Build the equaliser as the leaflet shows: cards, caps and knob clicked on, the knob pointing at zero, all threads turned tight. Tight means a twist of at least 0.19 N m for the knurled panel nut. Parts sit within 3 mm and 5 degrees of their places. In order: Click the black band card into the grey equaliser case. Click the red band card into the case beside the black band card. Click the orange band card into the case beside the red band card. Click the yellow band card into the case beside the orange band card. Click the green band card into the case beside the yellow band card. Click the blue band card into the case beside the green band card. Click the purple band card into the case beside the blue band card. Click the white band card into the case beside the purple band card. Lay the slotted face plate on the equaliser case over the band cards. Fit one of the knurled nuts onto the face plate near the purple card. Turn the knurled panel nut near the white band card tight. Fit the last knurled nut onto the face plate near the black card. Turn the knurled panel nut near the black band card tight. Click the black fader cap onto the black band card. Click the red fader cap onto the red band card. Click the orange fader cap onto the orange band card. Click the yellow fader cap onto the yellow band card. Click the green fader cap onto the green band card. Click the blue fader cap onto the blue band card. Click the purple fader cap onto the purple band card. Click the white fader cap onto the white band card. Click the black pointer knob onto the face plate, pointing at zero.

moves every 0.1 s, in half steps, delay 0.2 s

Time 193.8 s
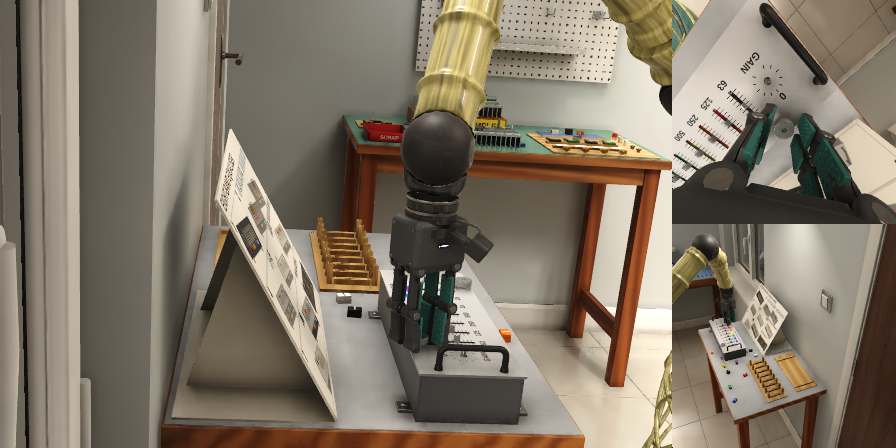C515 R533610520500600500423500437031e563466599

R502498499500454500500
R502498499500480500500
hold
hold
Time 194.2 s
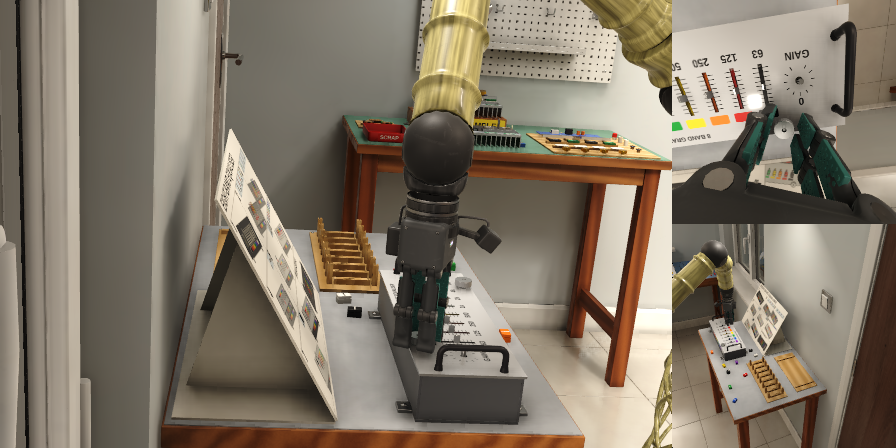C515 R533610520500600500468500405031e556471606

R500498500500500500469
hold
hold
R500500500500502500500
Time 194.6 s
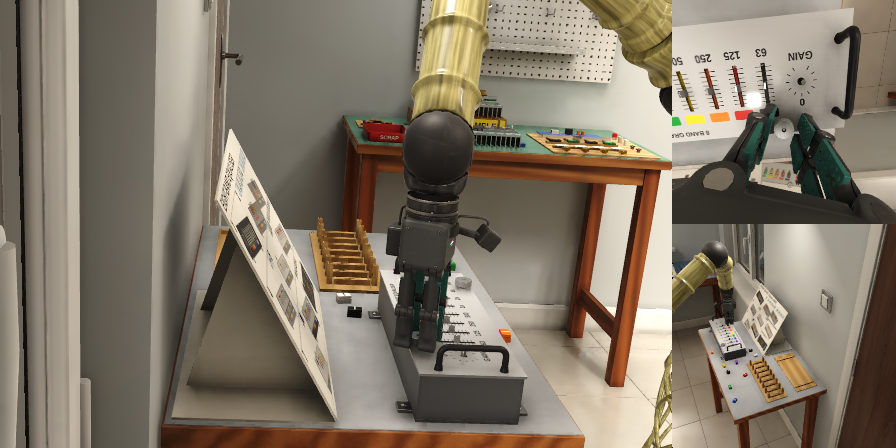C515 R533610520500600500470500405025e556471606

R500500500500526500500
R500500500500568500500
R500500500500596500500
R500500500502606499500
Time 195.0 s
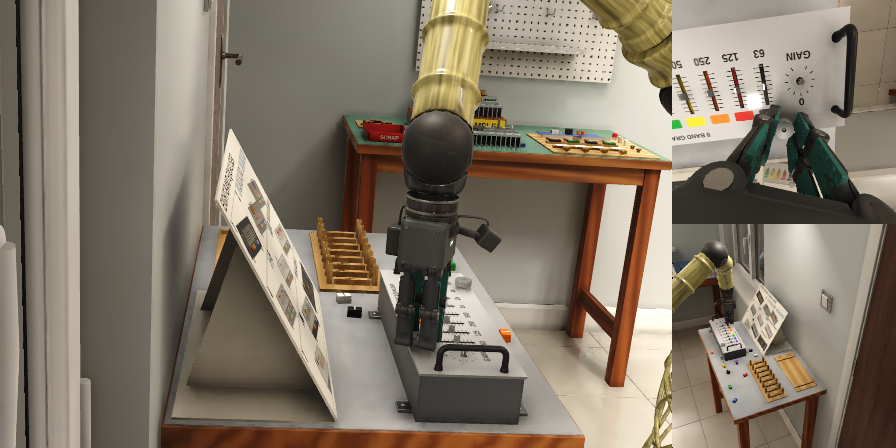C515 R533610520500600500463500407020e557470605

R500500500502608499500
R501500502502608499500
R501500502502606499500e549480448
R501500502502604499500
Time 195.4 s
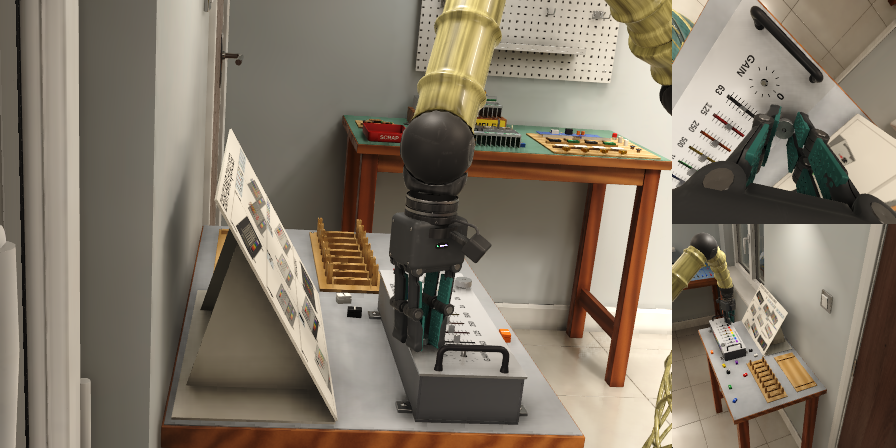C515 R533610520500600500408500460020e566464595

R501500502502606499500
R501500502502606499500
R501500502502606499500
R499502503502608499500
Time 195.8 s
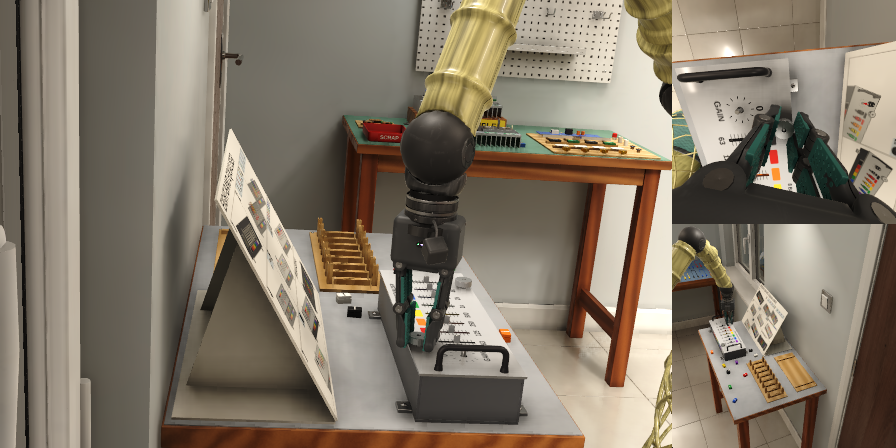C515 R533610520500600499408501539020e577460584

R499502503502606499500
R500502504502606499500
R500502504503606501500
R500502504504606500500
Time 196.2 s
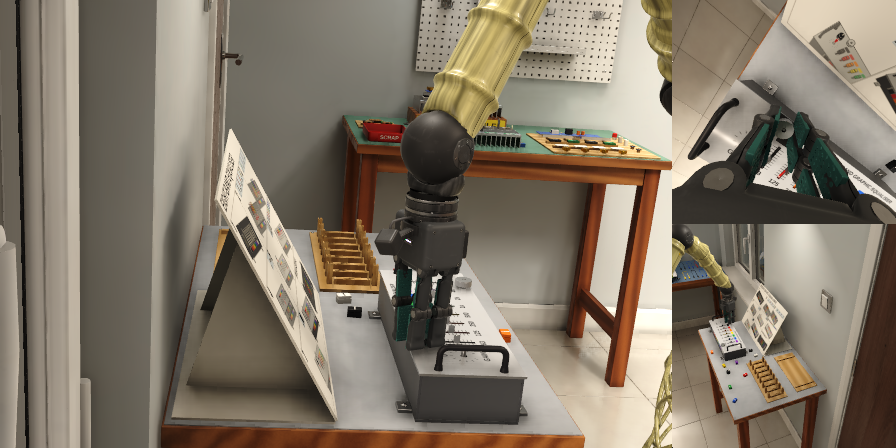C515 R533610520501600499465501594020e589459572

R500502504504606498500
R500502504502606499500
R498502505503606501500
R499502507503606501500
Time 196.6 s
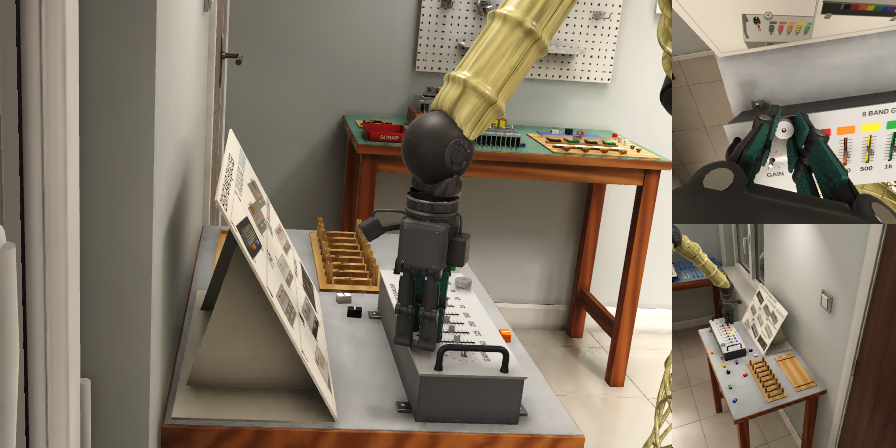C515 R533610520500600499544501590020e601461560

R499502507503606501500
R499502507504606498500
R499502507504608498500
R499502507503606501500
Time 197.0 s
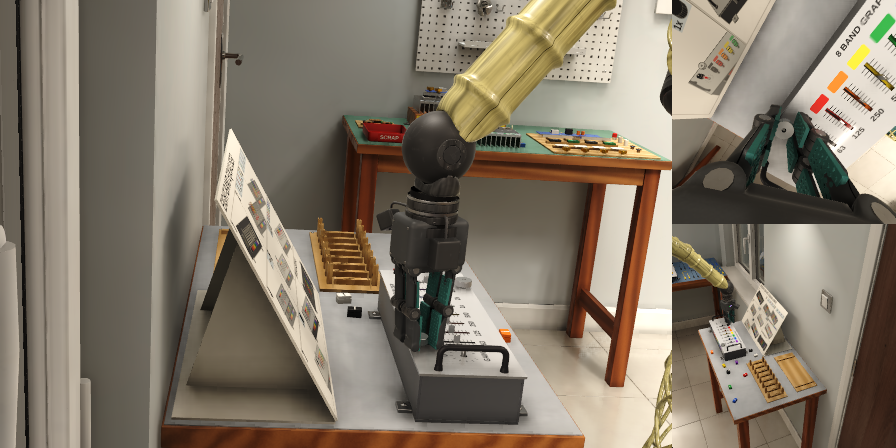C515 R533610519500600499595500530020e612466549

R497502508503606501500
R497502508503606501500
R497502508503594501500
R497502508503572501500
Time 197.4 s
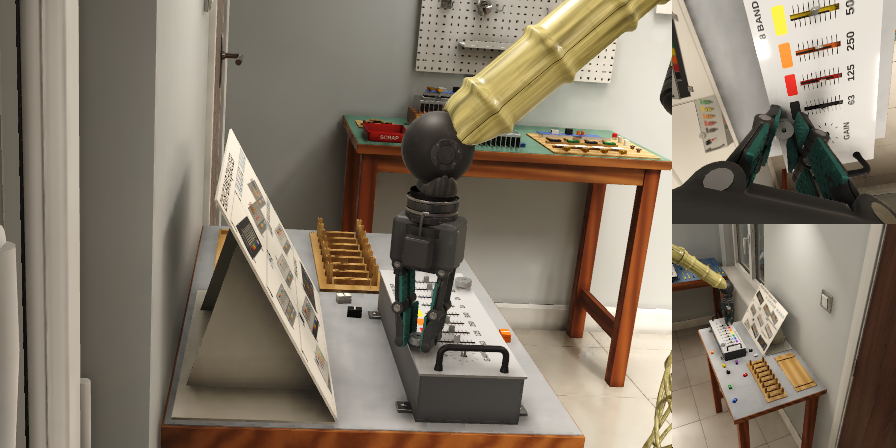C515 R533610519500600499587499450020e623475539

R497502508503546501500
R497502508503520501500
hold
hold
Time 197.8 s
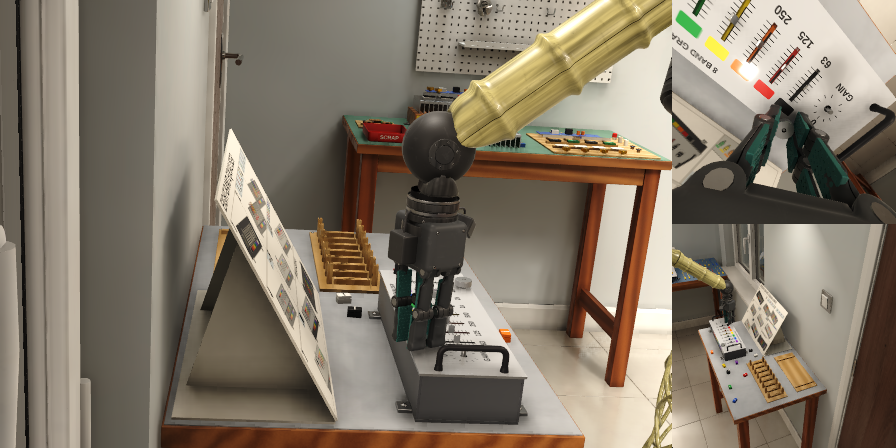C515 R533610519500600499548499412020e628480534

R497502508502500499511
hold
R499502507503498501500
R501502502503498501500
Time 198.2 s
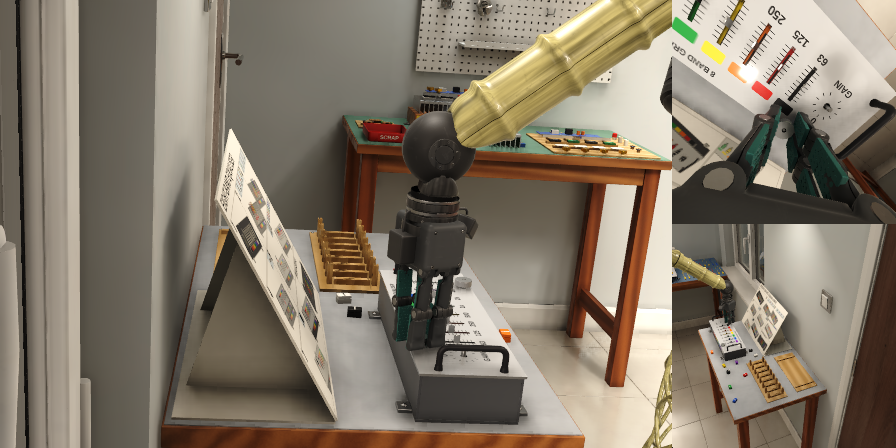C515 R533610519500600499545499411023e628481534

R503500501502492499500
R503500501502454499500
R502500499500414500500
R502500499500396500500
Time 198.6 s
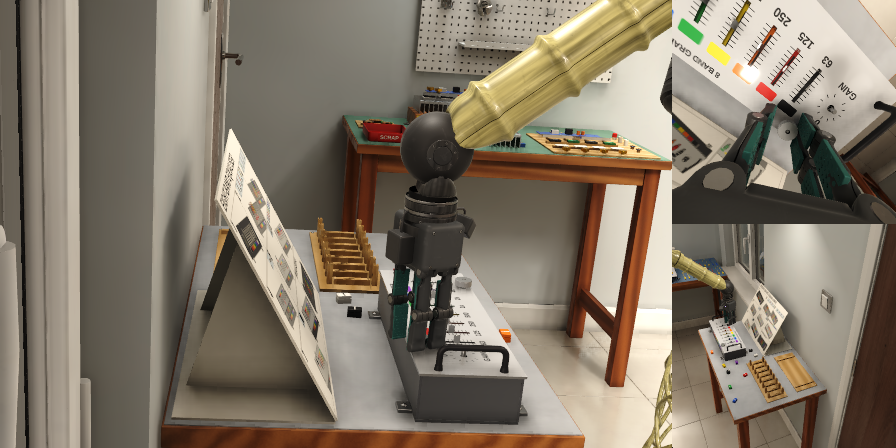C515 R533610520500600500547500412031e628481534

R500498500500392500500
R500498500500394500500e461464538
R500498500500394500500
R500498500500392500500
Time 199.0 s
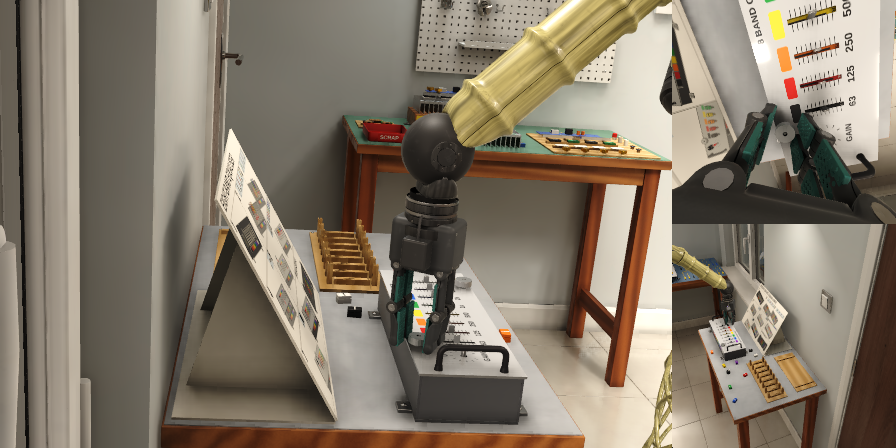C515 R533610520500600500594500466031e620473541

R500498500500394500500
R500498500500394500500
R502500499500394500500
R501498497499394498500
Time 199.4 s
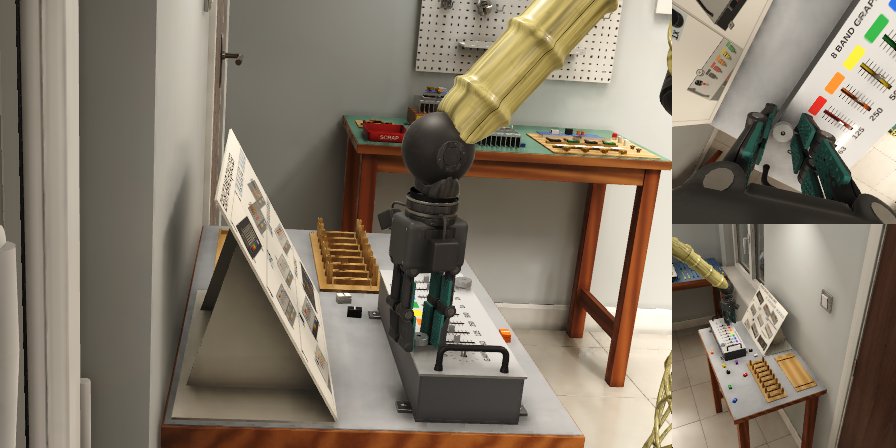C515 R533610520500600500589500545031e610465550

R502498499500394500500
R500500500500394500500
R502500499500394500500
R502498499500394500500
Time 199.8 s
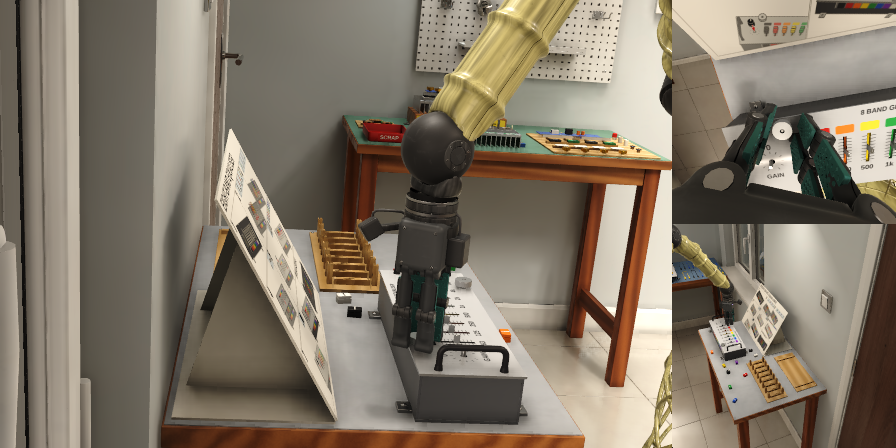C515 R533610520500600500528500596031e599461562

R502498499500394500500
R501498497500394500500
R501500497500394500500
R500500500500394500500
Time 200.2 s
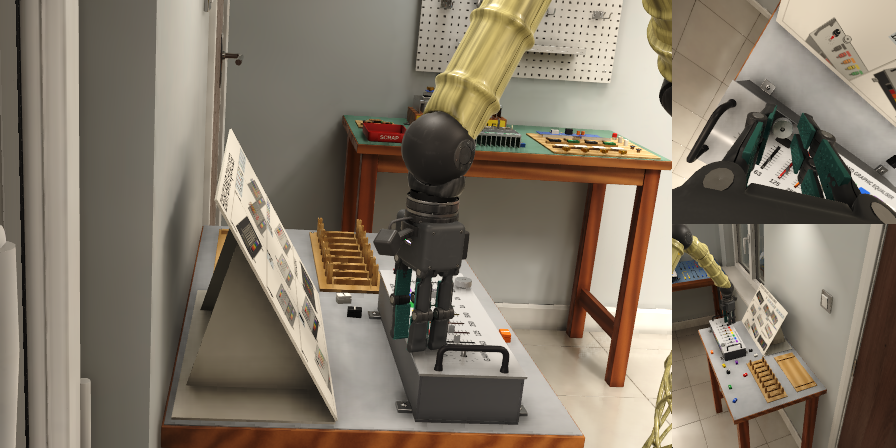C515 R533610520500600500450500587031e587459574

R500500500498394501500
R502498499498394501500
R503498501500394500500
R502498499501396502500
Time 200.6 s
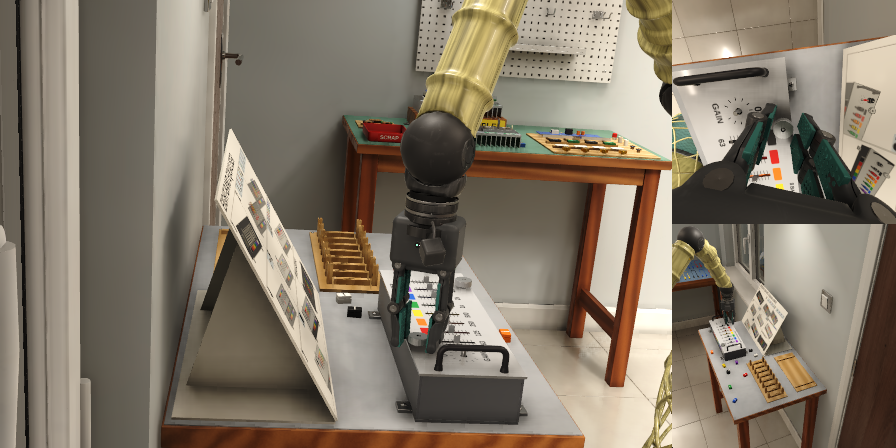C515 R532610520500600500403500523031e575461585

R500500500501396502500
R502500499500394500500
R500500500500398500500
R500500500498418501500
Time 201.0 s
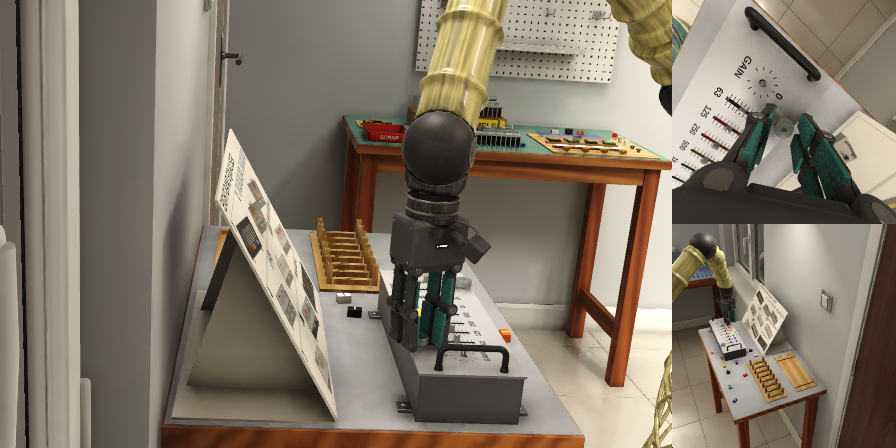C515 R533610520500600500416500445031e565465597

R502498499498440501500
R503498501500468500500
hold
R502500499500500500500
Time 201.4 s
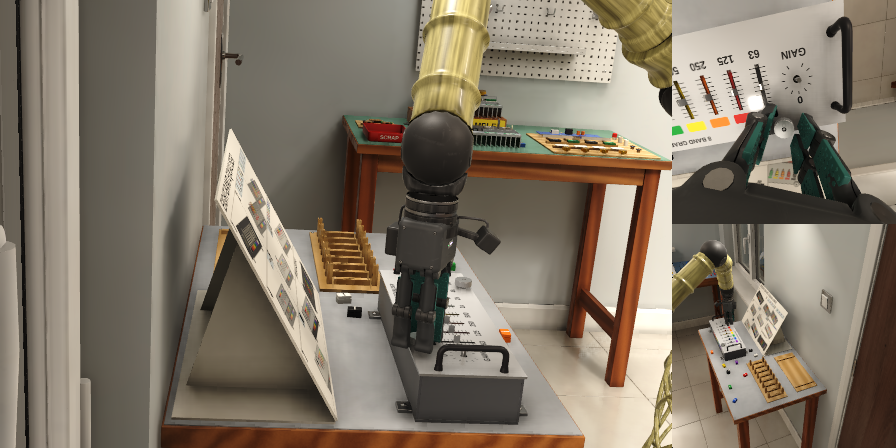C515 R533610520500600500466500406031e557471606

R502498499500500500469
R500498500
hold
hold
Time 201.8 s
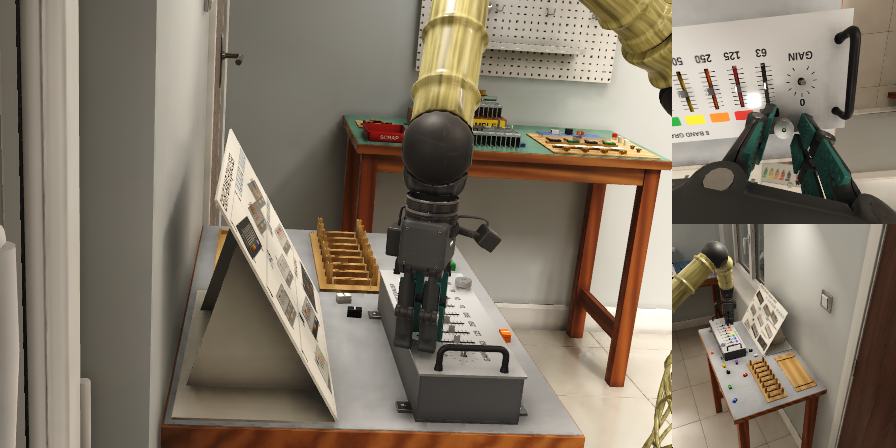C515 R533610520500600500470500405031e556471606

R500500500500508500500
R500500500500546500500
R502500499500586500500
R502500499502604499500
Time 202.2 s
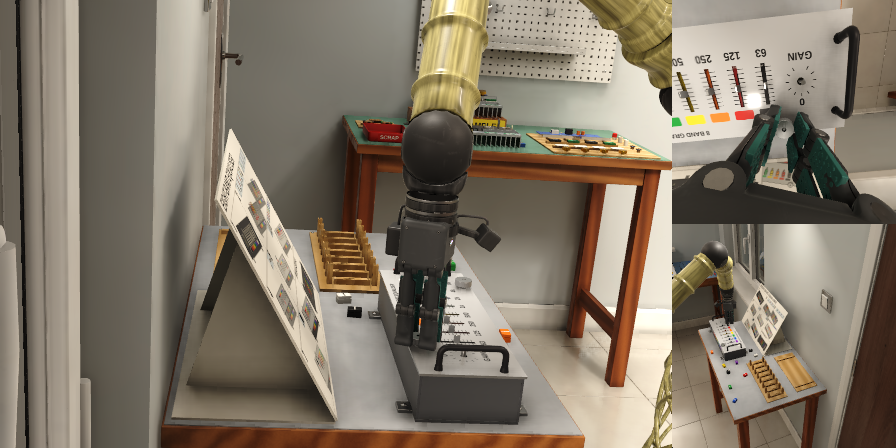C515 R533610520500600500468500405020e556471606

R500500500502606499500
R501500502502608499500
R501500502502606499500
R501500502502606499500
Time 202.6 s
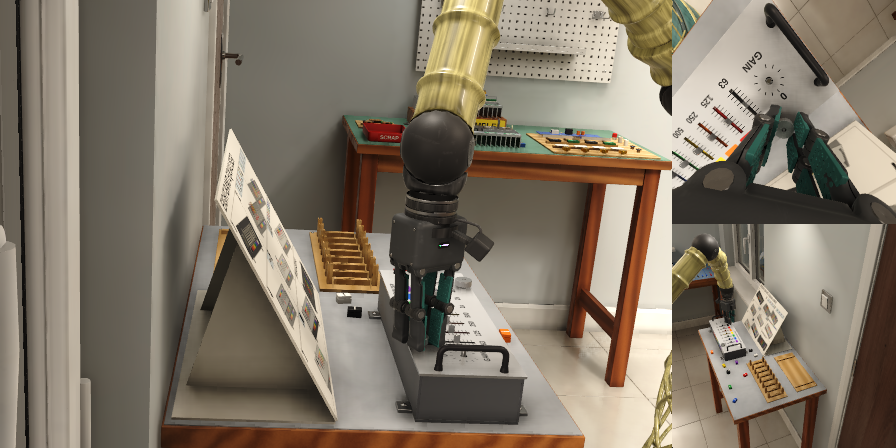C515 R533610520500600499413500450020e565465596

R501500502502606499500
R501500502502606499500e550490446
R501502502502608499500
R499502503502606499500
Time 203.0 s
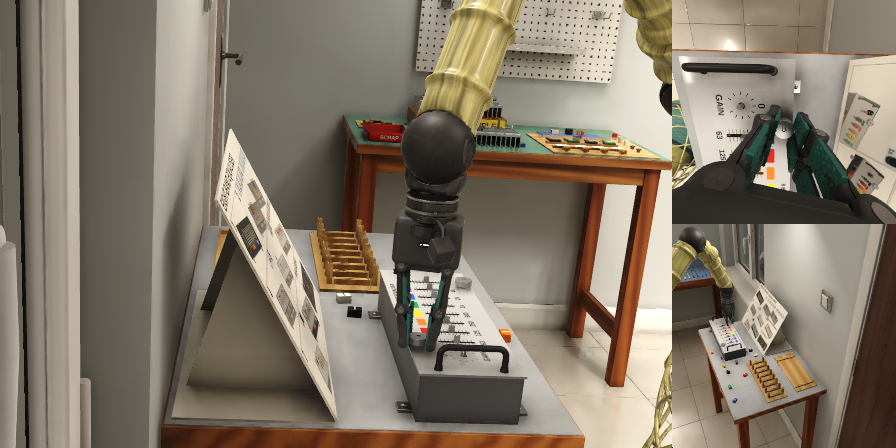C515 R533610520500600499404500529020e577460584

R499502503502606499500
R499502503502606499500
R500502504502606499500
R500502504502606499500
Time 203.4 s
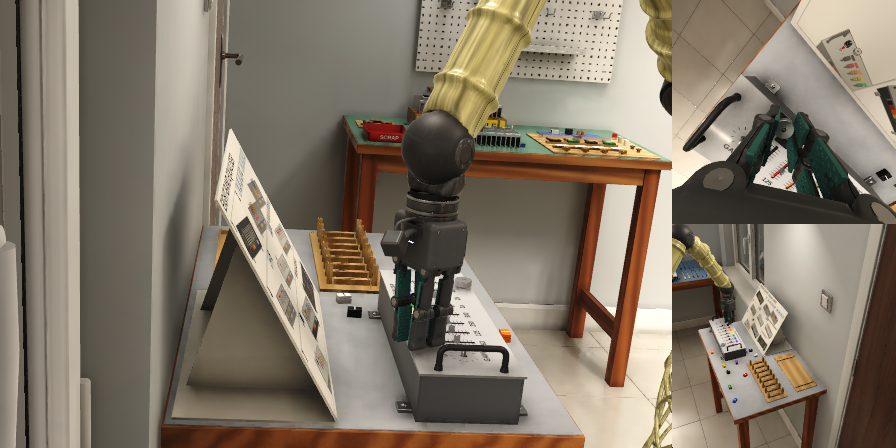C515 R533610520500600499456501590020e588459573

R500502504502606499500
R500502504504606498500
R498502505504606498500
R498502505504606500500
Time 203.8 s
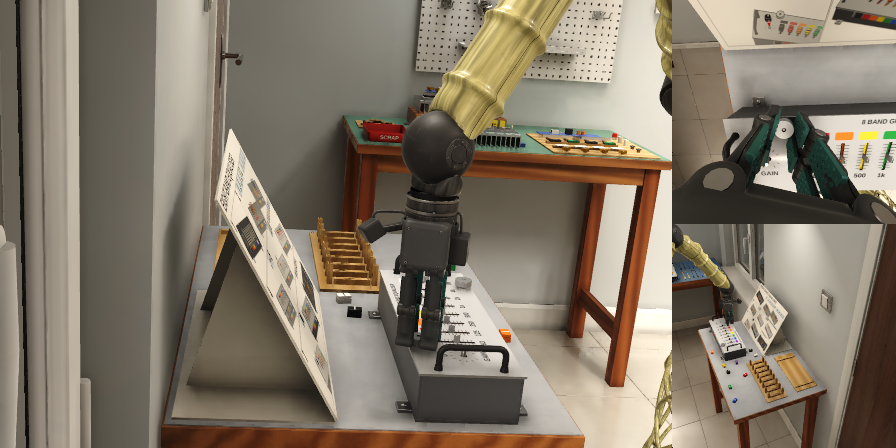C515 R533610520500600498535501594020e599461562

R499502507503606501500
R499502507503606501500
R499502507503608501500
R499502507503608501500
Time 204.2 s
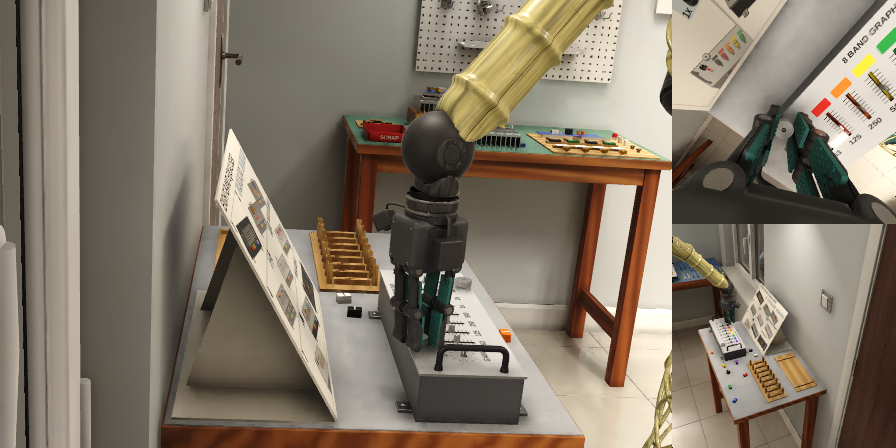C515 R533610519500600499592500539020e611466550

R499502507504606498500
R497502508504606498500
R497502508503604501500
R497502508503584501500
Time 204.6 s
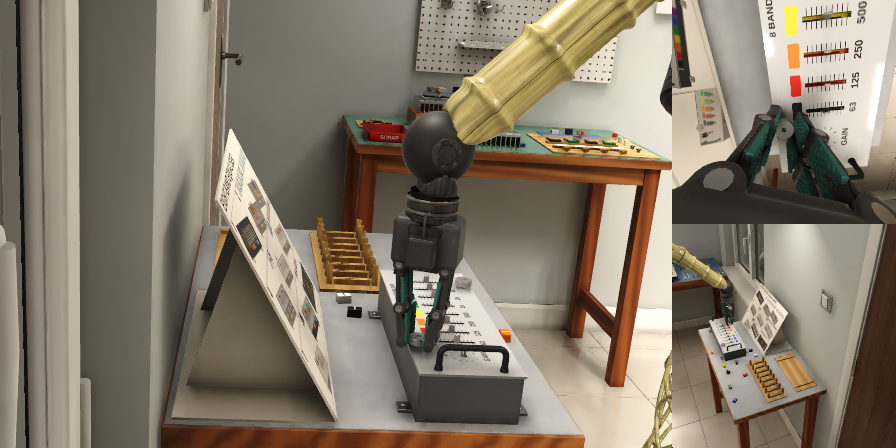C515 R533610519500600499592499460020e622474540

R497502508503560501500
R498502510503532501500
hold
hold
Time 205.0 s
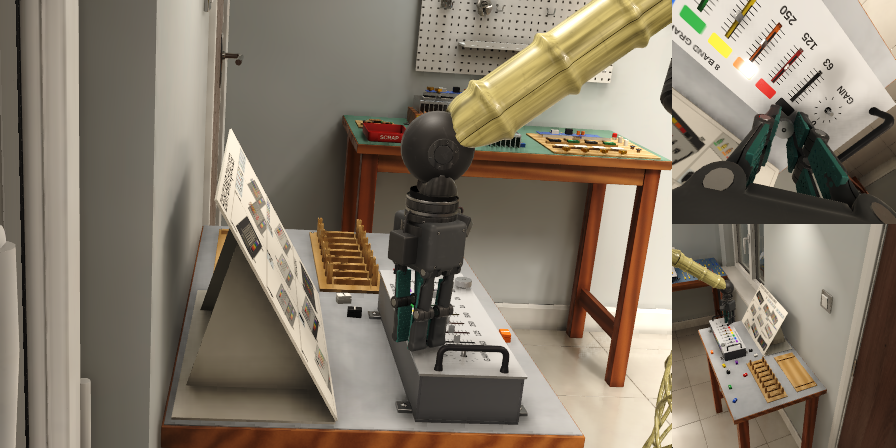C515 R533610519500600499550499413020e628480534

R497502508503500501511
hold
hold
hold
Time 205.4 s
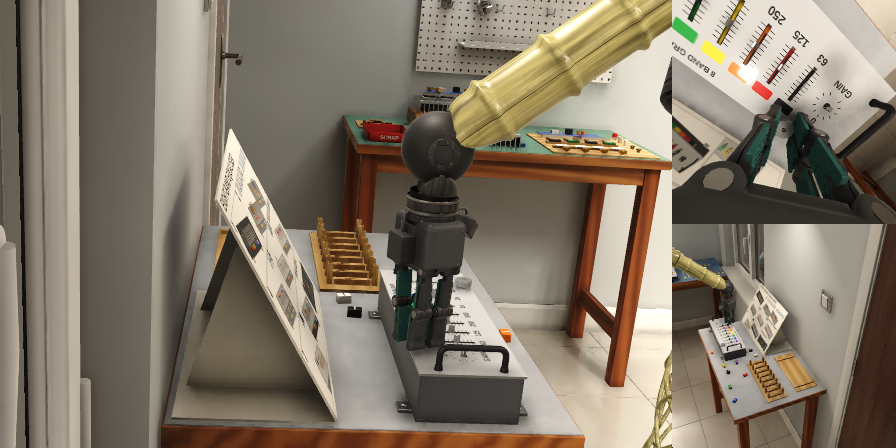C515 R533610519500600499545499411022e628481533

R503502501502490499500
R503500501502454499500
R502500499500414500500
R502500499500396500500
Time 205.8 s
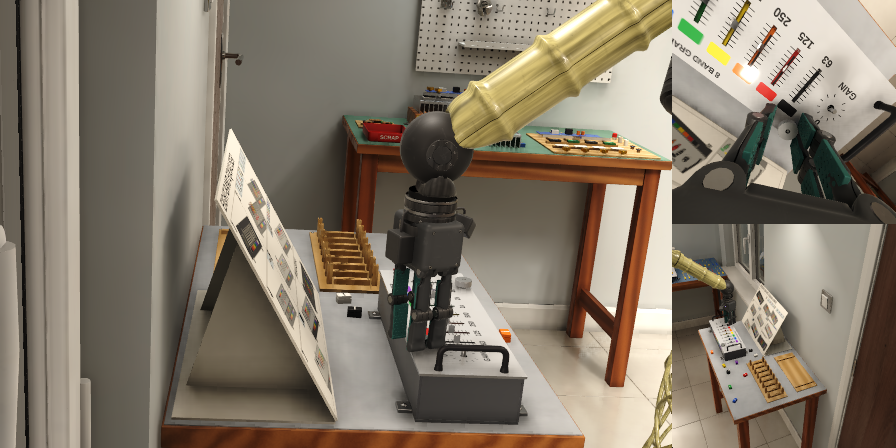C515 R533610520500600500548500412031e628481534

R500498500500392500500e463462535
R500498500500392500500
R500498500500392500500
R500498500500394500500
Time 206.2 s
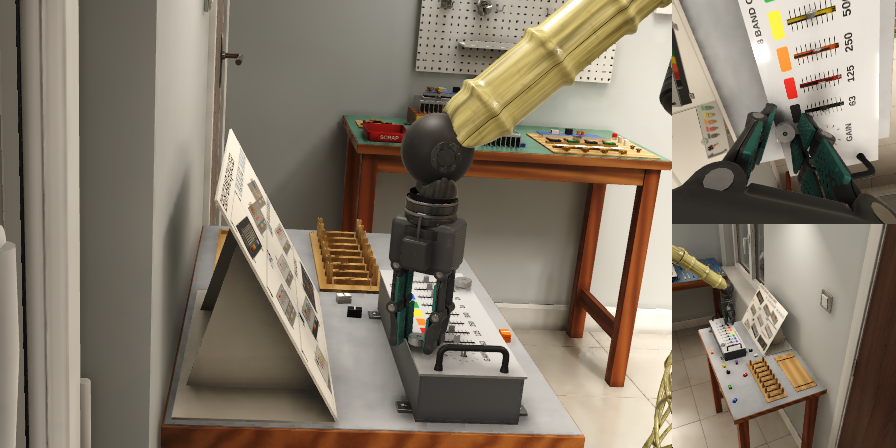C515 R533610520500600500594500466031e621473540

R500498500500394500500
R502498499500394500500
R502498499500394500500
R502498499499394498500
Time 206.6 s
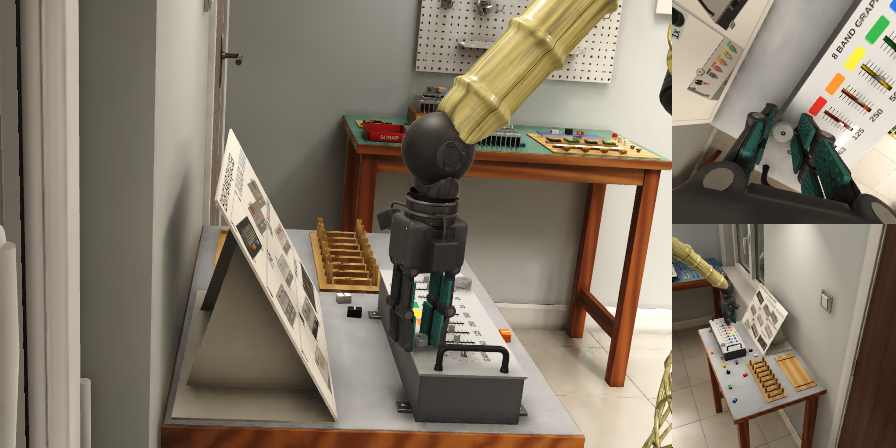C515 R533610520500600500589500546031e610466550

R500500500499394498500
R499500498500392500500
R501498497500394500500
R504498498500392500500
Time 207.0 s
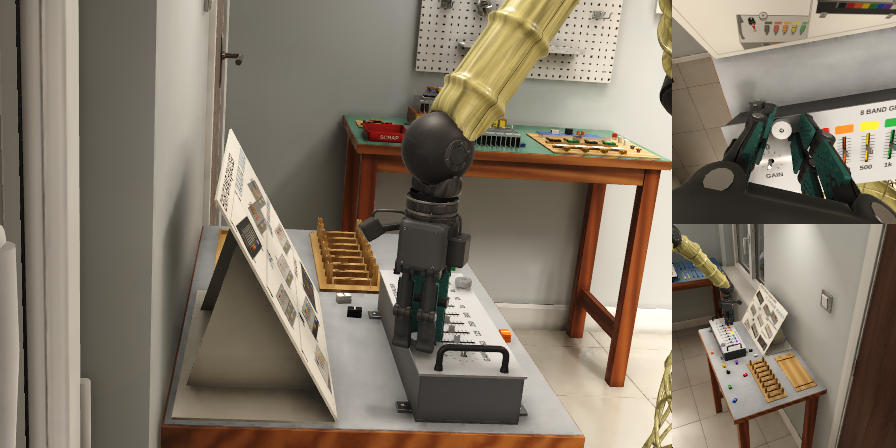C515 R533610520500600500527500596031e598461562

R502498499500394500500
R500500500498394501500
R500500500498394501500
R502500499500394500500
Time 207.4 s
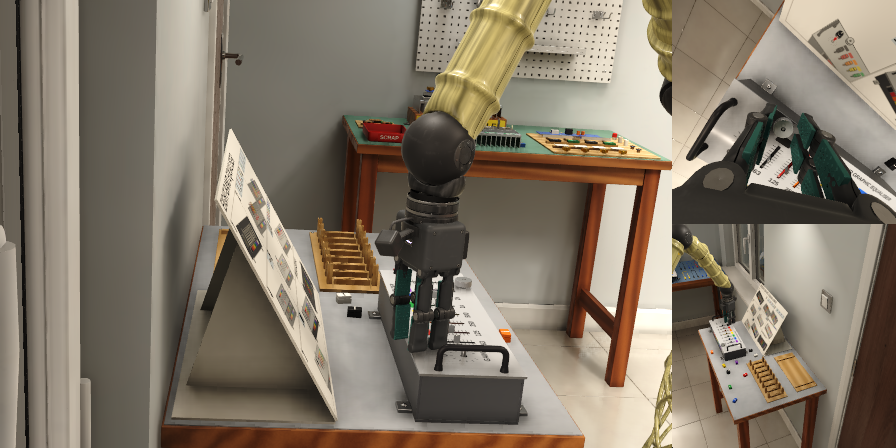C515 R533610520500600500448500585031e587459573

R502498499500394500500
R502498499500394500500
R500500500499398503500
R500500500499416503500
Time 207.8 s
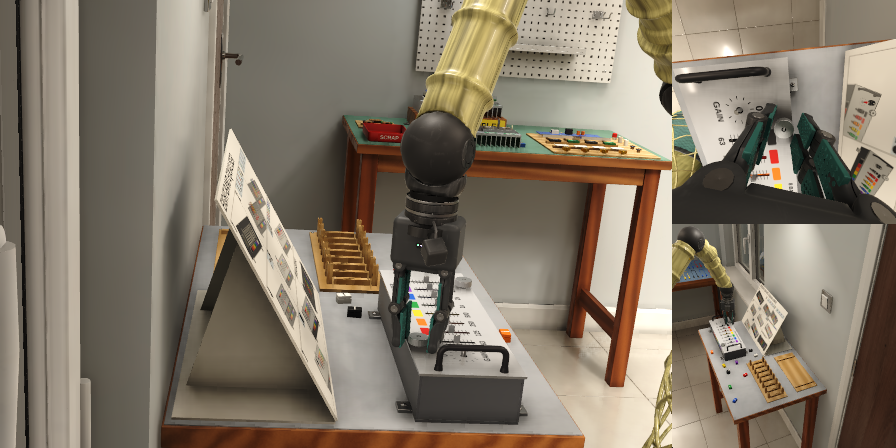C515 R533610520500600500402500520031e575461586

R502498499500440500500
R502498499500468500500
hold
hold
